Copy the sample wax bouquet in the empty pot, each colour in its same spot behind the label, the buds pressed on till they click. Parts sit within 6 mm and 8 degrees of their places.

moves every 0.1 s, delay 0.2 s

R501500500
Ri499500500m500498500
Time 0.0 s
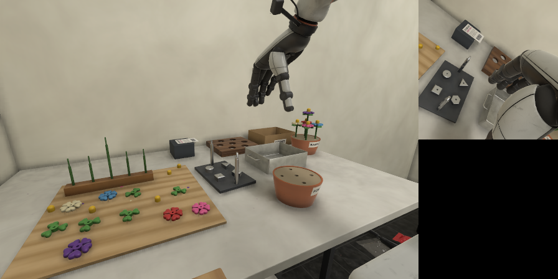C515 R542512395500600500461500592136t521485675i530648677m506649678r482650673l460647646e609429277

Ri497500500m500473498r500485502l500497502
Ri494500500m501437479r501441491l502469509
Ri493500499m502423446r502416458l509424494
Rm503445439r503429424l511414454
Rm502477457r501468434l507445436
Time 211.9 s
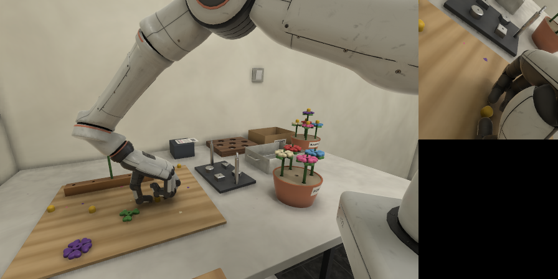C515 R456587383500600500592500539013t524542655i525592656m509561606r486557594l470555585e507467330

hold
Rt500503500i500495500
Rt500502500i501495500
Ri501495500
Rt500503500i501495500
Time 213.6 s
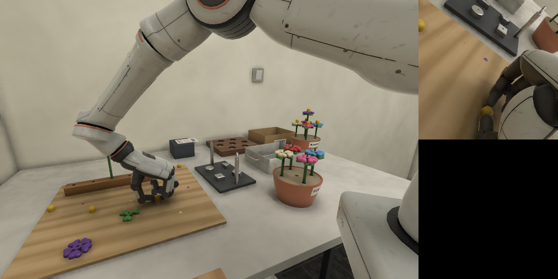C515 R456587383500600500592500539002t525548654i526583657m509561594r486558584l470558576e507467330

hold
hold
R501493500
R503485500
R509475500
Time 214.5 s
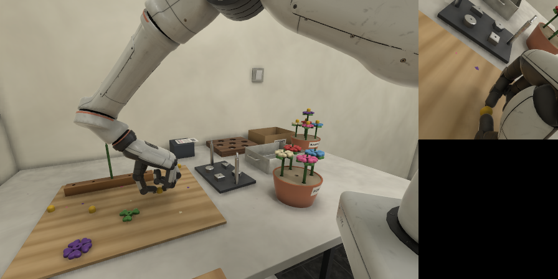C515 R460578384500600500592500539003t525548654i526583657m509563592r485560582l469559574e511459329

R544466500500500499500
R543467500
R544467501
R545469501500500498500
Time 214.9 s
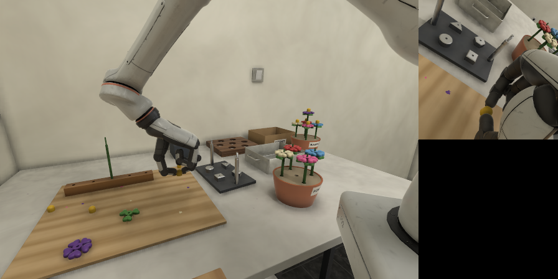C515 R478563384499600500592501539003t525548654i526583657m509563592r485560582l469559574e525441327

R547471501
R549474501500500498500
R550478501
R552482500
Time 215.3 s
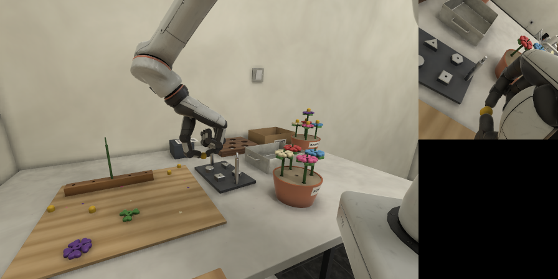C515 R497550385499600500592501540003t525548654i526583657m509563592r485560582l469559574e542427322

R553485500500499498500
R554488501
R554491501
R554495501
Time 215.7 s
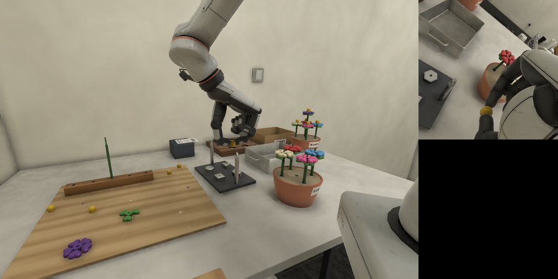C515 R519542386499600500591501541003t525548654i526583657m509563592r485560582l469559574e558419315

R554498501
R555499501500500499500
R555499501
R554499501
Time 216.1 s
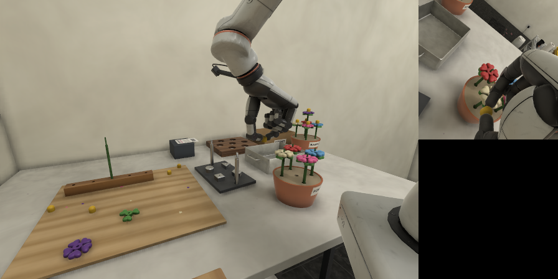C515 R543540387499600500591501541003t525548654i526583657m509563592r485560582l469559574e572415307

R553499501501500498500
R551499501
R544499500
R532500500
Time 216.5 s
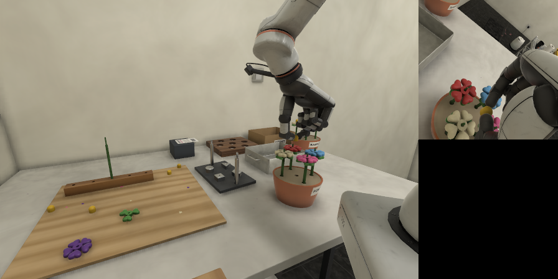C515 R567539388498600499591502542003t525548654i526583657m509563592r485560582l469559574e581414298

R519500501
R509499501
hold
hold
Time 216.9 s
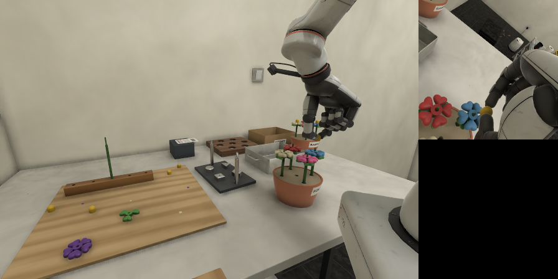C515 R581540389498600500591502542003t525548654i526583657m509563592r485560582l469559574e583414293

hold
hold
hold
R499500500
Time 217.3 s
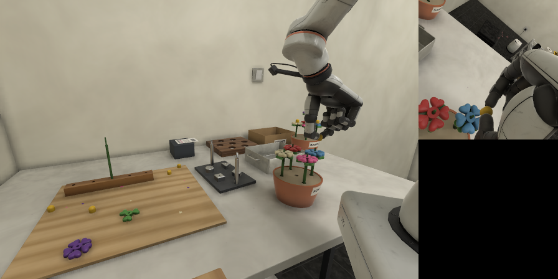C515 R582539389500600500591500542003t525548654i526583657m509563592r485560582l469559574e583414293

hold
hold
hold
R499505503
R498511505
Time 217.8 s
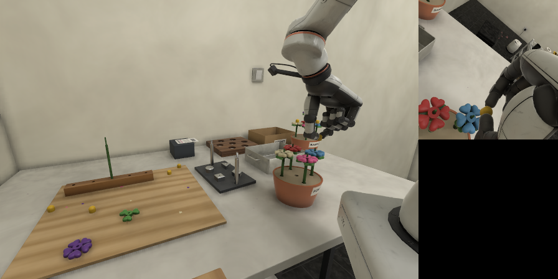C515 R582539389500600500591500542003t525548654i526583657m509563592r485560582l469559574e583414293

R498514504
R499514501
R500512499
R500508500
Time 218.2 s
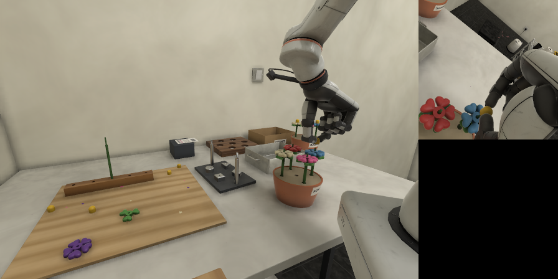C515 R581543391500600500591500541003t525548654i526583657m509563592r485560582l469559574e581414298

R500503500
hold
hold
R500500500
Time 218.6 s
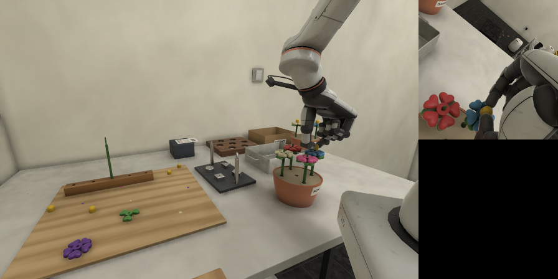C515 R581547391500600500591500541003t525548654i526583657m509563592r485560582l469559574e580414301

Rt501505498i500495498
R500501500499500500500t502509497i501492496m500500501l501499500
R500503500497500501500t502512495i502489494m500500499l501500500
R500505500r500501498l500500499
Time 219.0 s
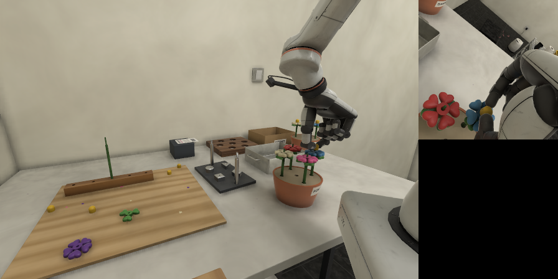C515 R581547391500600500591500542003t525548654i526582657m509563592r485560582l469559574e580414301

R500507500498500501500t501512495i502489495m500501498
R500508499m500501498l500500498
R500509499t501511496r500501499
R501508499497500503500
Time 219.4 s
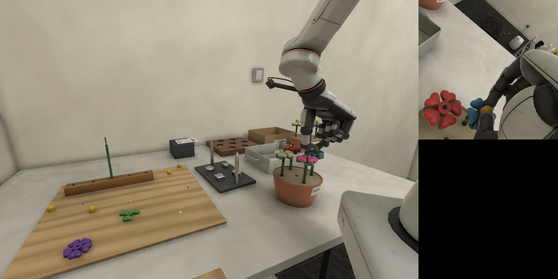C515 R581549391499600497591502542002t526549654i526582656m509564591r486560580l469559573e579414303

R501507499494500506500
R501503499496500504500
R500498498500500500500
R500494498
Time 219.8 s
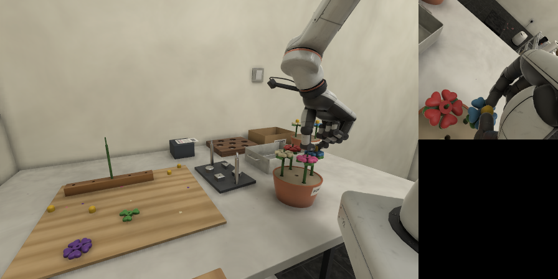C515 R581550391494600493591508541003t525549653i526582655m509564589r486561580l469559572e579414304

R500493499
R500494500
hold
hold
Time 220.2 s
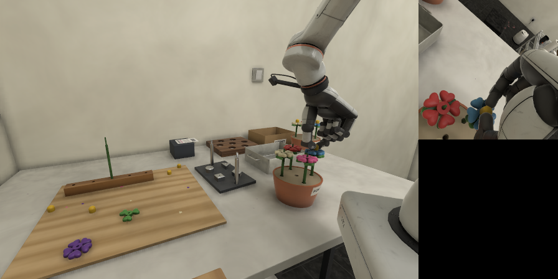C515 R581547390494600493591508541002t526549654i526582656m509564589r486561580l469559572e580414301

hold
R499503499
R499506499t500509497i501491496
R500505500t500503499i500497499
Rt500499500i500501500
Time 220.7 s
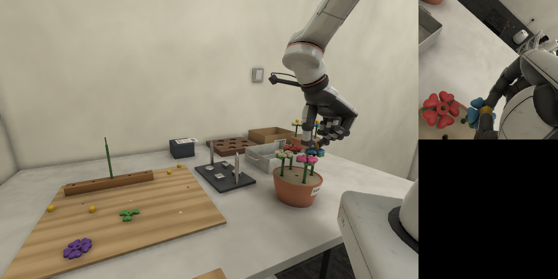C515 R581547390494600493591508541002t526549654i526582656m509564589r486561580l469559572e580414301

hold
R500500499t500498500i500502500
Rt500498500i500502500
Rt500497500i500503500
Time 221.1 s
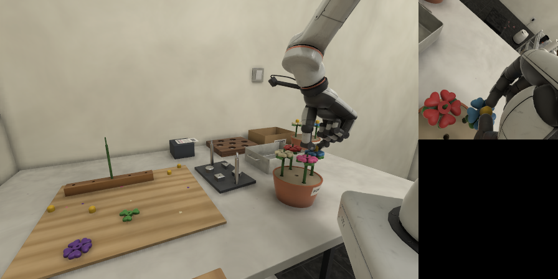C515 R581549390494600493591508541005t525547655i526584657m509564589r486561580l469559572e580414302

Rt501497500
Rt500499500i500503500m500499505r500499502l500499502
Ri499502500m500499508r500499505l501497508
Rt499501500m500499508r500498505l501499506
Rm500500508r500498509l501499504
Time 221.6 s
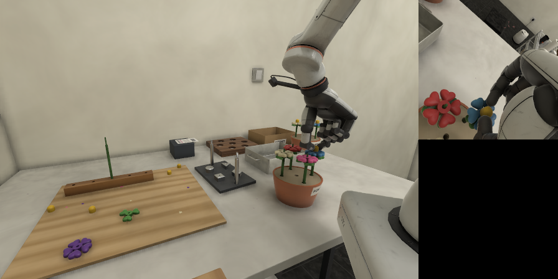C515 R581549390494600493591508541010t526544655i526587657m509564590r486561580l468559573e580414302

Rm500499507r500498507l501498504
Rm500498506r500499507l501498504
Rm499500503r500500503l501499504
R500499500m499500502r500500502
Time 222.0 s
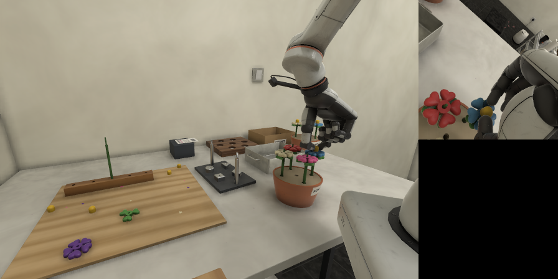C515 R581549390494600493591508541009t525545655i525588657m509563601r486558590l469556580e580414302

R500493500l501501502
R498487500t500497500i500502500
R491479499500499500500i500503500
R481476498501497500500
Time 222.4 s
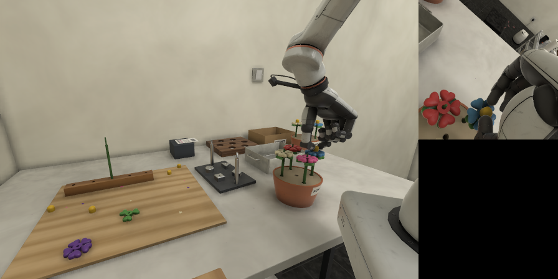C515 R581548390494600493591508541008t525545655i525589657m509561605r486557593l470555584e580414301

R466484497501494500500
R453494496500492500500
R446500496500491500500
R447501495500491501500
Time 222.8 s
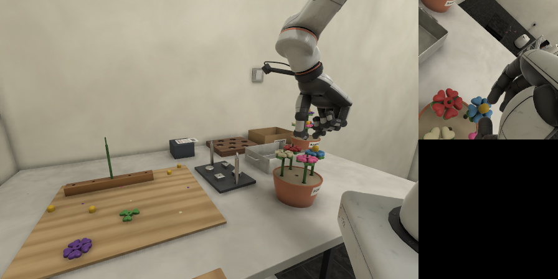C515 R573539389495600494589507546013t525542655i525591657m508562605r486557593l470556584e582414295

R447501495500492501500
R447500495500491501500
R447500496499491502500
R447500496499491502500
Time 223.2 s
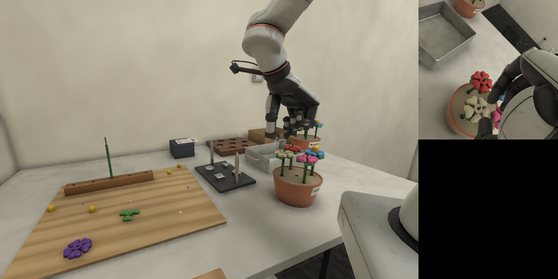C515 R550539387497600495582505557013t525542655i525592657m508562605r486557593l470556584e579414300

R447501495500491502500
R447501495500491502500
R447500495500492501500
R447500495500492501500
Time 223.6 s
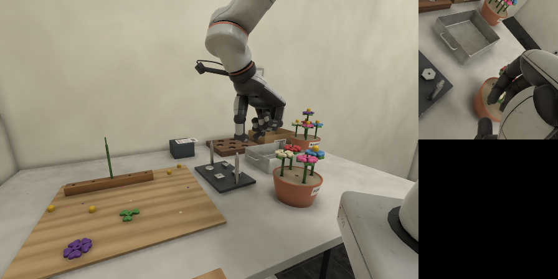C515 R527539384498600495574505567013t525542655i525592657m508562605r486557593l470556584e571415306

R447500495500491502500
R447500495500491502500
R448500496501491501500
R447501496501491501500
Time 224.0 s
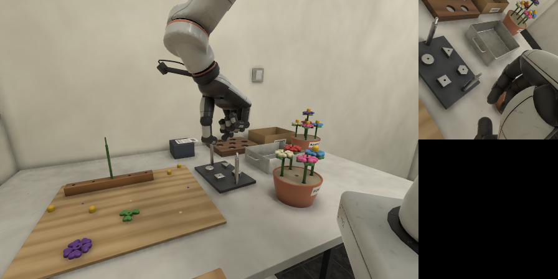C515 R503539381499600496565504576013t525542655i525592657m508562605r486557593l470556584e560417310

R448502495500491502500
R448504495500491502500
R448507496501491501500
R449511496501491501500
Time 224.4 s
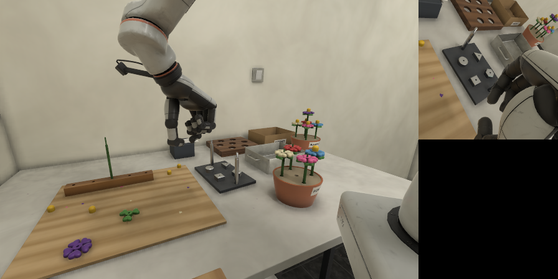C515 R480539379499600496555503584013t525542655i525592657m508562605r486557593l470556584e547422313

R451515495501491502500
R452517495501491502500
R453520496501490501500
R454524496501490501500
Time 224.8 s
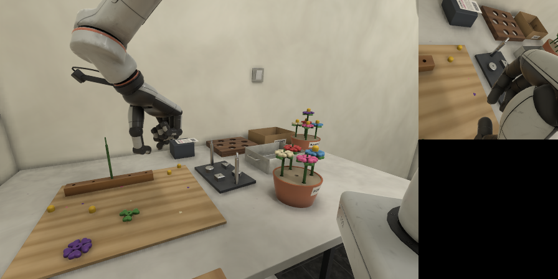C515 R458544376500600498543502590013t525542655i525592657m508562605r486557593l470556584e533430315

R455528496501491502500
R458529497501491502500
R458531496500491502500
R459531496501491502500
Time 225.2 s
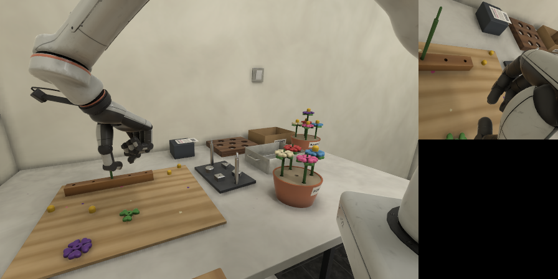C515 R437554374501600499531501595013t525542655i525592657m508562605r486557593l470556584e519442316

R462530497501492501500
R467526497501493501500
R477519498501495502500
R487511499500497502500
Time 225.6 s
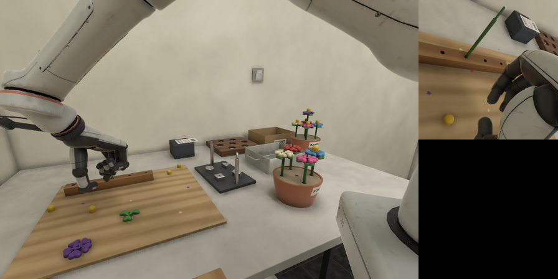C515 R419568372502600499518500598013t525542655i525592657m508562605r486557593l470556584e507458316

R494504500500498502500
hold
hold
hold
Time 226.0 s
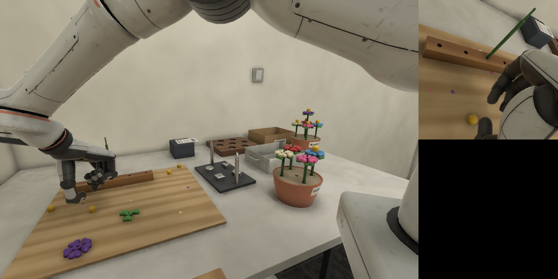C515 R412574371501600500513500599013t525542655i525592657m508562605r486557593l470556584e503465316

hold
hold
R502499501
hold
hold
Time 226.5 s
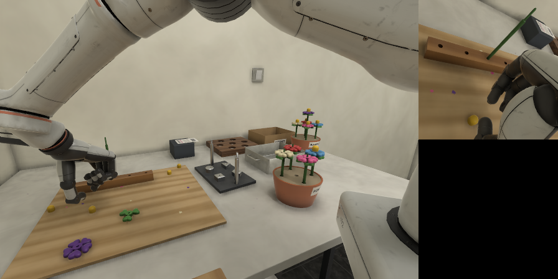C515 R412574371500600500513500599013t525542655i525592657m508562605r486557593l470556584e503465316

hold
R501506500
R502514500
R502523500
R501526500
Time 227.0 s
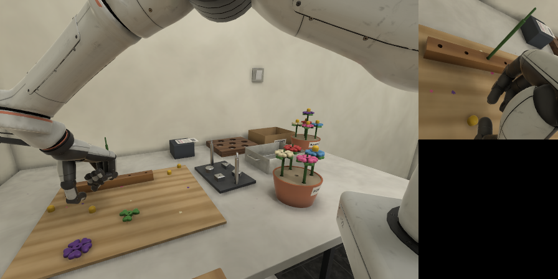C515 R412575371500600500513500599013t525542655i525592657m508562605r486557593l470556584e503465316

R501523500
R501514500
hold
R501500500
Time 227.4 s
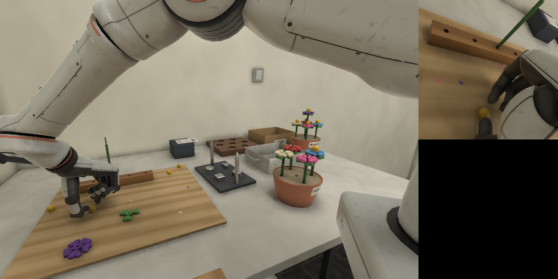C515 R412585371501600500513500599013t525542655i525592657m508562605r486557593l470556585e501471317

R501499500
Rt500504500i500496500
Rt499507500i500494500
hold
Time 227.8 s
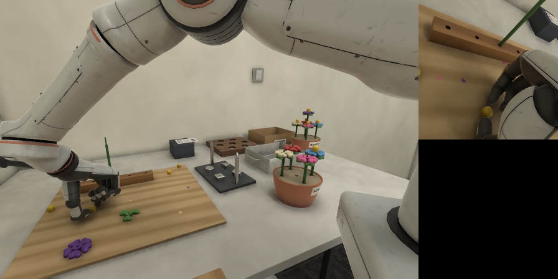C515 R412587371500600500513500599013t525542655i525592657m508562605r486557593l470556585e500472317

Rt500503500i501494499
Ri501494499
Rt500497500i500498499
Rt500499499i500499499l500500499
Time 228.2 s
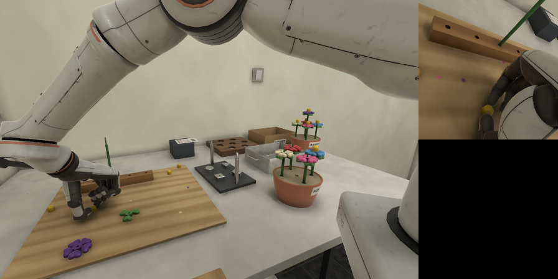C515 R412587371500600500513500599004t524549655i525586657m508561605r486557593l470556585e500472317

Rt500502498i500498498m501500496r500500496l500500496
Rl501500496
Rt500503499i500496499m500500495r500500496l501501496
Rm500500495r500500496l501501496
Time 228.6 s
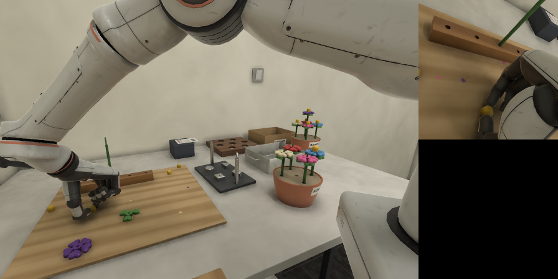C515 R412587371500600500513500599004t524547654i526584656m509561604r486557592l470556583e500472317

Rr500500496
Rt501503500m500500496r500501496l500501497
R501498500i501497499m500500496r500501496l500501497
R501493500t501504499i501496499m500500496
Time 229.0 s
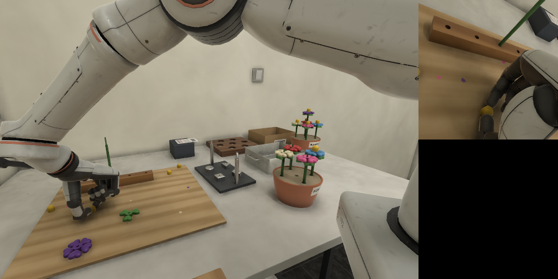C515 R412587371500600500513500599003t524547654i526583656m509562597r486557587l470557578e500472317

R502486500m500501497r499501497l500501498
R508476500500502500500
R516470500500504500500m500501499r499502499
R528467501500506500500
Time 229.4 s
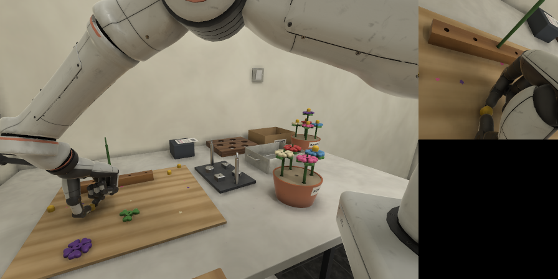C515 R412584371500600500513500599003t524548655i526582657m509562593r486558583l470558575e501470316

R538467501500508500500
R543467501500509499500
R544467501499510499500
R543467501499510499500
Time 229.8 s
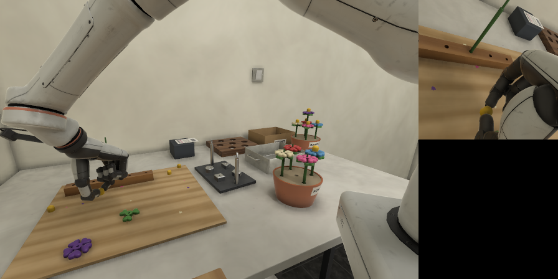C515 R423571371499600500521500598003t524548655i526582657m509563592r485560582l469559574e509455316

R544467501500510498500
R545469500500510498500
R546472501499511498500
R548475501499511498500
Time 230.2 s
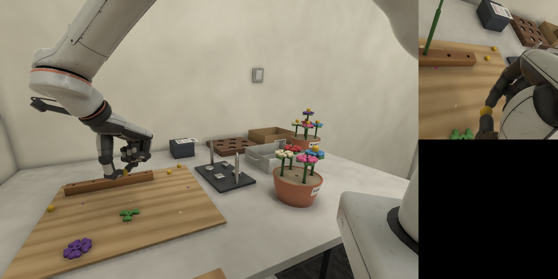C515 R442556372499600501535500594003t524548654i526582657m509563592r485560582l469559574e521440314

R549478500500510498500
R551481500500510499500
R552484501499511499500
R553488501499511498500
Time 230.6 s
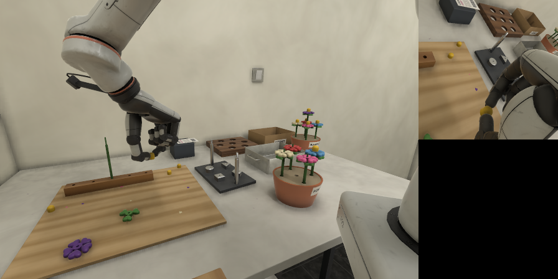C515 R462545373499600500549500587003t524548654i526582657m509563592r485560582l469559574e535428313

R554492501500510498500
R554495500500510498500
R554497500500510498500
R554499501500510499500
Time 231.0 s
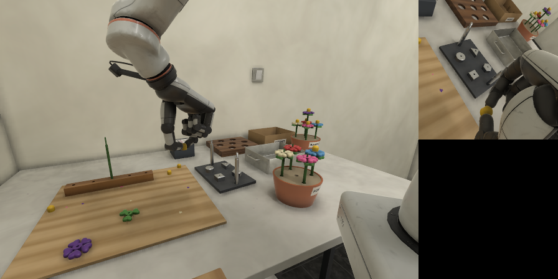C515 R485540374499600500562501579003t524548654i526582657m509563592r485560582l469559574e550421310

R555500501500510499500
R555500500500510498500
R554500500500510498500
R554500500500510498500
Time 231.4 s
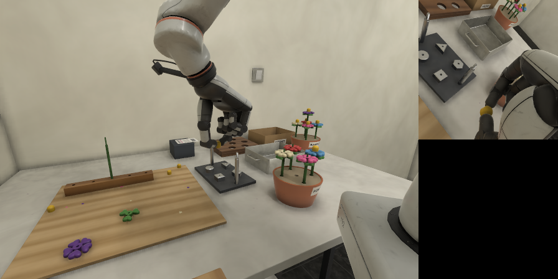C515 R508540375498600500573501569003t524548654i526582657m509563592r485560582l469559574e563416307

R554499501500510498500
R554499501500510499500
R554500500500510499500
R554500500500510498500
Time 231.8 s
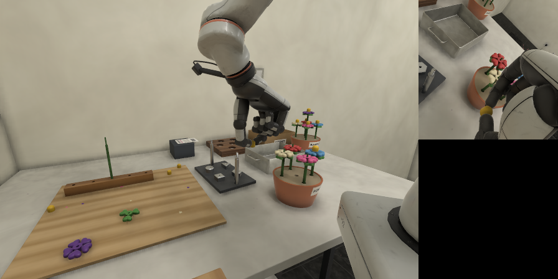C515 R532540375499600500582501557003t524548654i526582657m509563592r485560582l469559574e574414302

R553499501500510498500
R550499501500510498500
R543500500501509498500
R531500500501506497500
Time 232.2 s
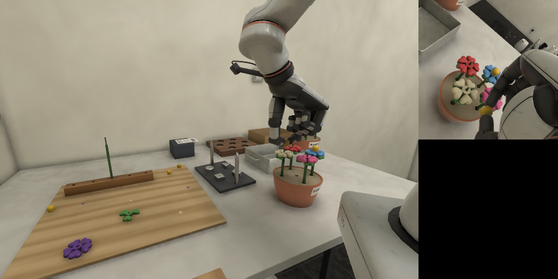C515 R558539376498600499590502543003t524548654i526582657m509563592r485560582l469559574e585414293

R519500500500503497500
R509500500500502498500
hold
hold
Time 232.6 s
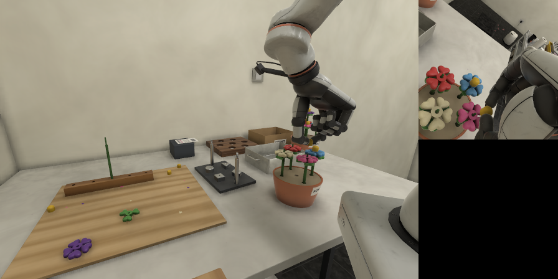C515 R569540376499600500593501537003t524548654i526582657m509563592r485560582l469559574e586414290

hold
hold
hold
hold
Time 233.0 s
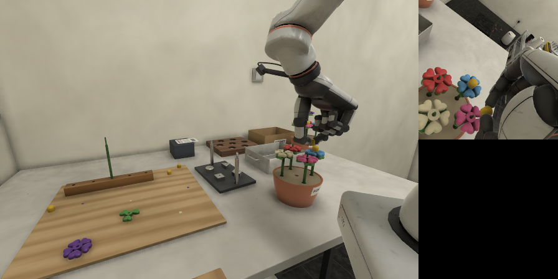C515 R570540376500600500593500536003t524548654i526582657m509563592r485560582l469559574e585414290

R499500500
hold
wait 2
R499505503
R499510505
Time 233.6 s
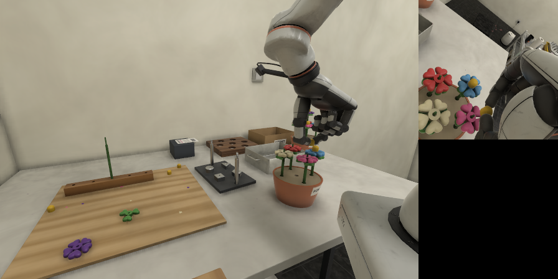C515 R570540376500600500593500536003t524548654i526582657m509563592r485560582l469559574e585414291

R499513504
R500514502
R500512500
R500508500
